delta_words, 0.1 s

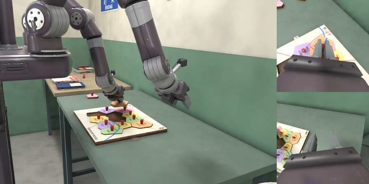R 158 239 800, 47 64 61, 79 0 -61, 42. L -89 340 1182, 25 60 76, 95 0 -31, 13. Base. Camera 431, 1 25 97, 100 -2 0

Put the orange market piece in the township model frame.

R right 0 tipaway 0 L left 17 down 9 near 37 ccw 4 tipleft 1 close 13 B500500500
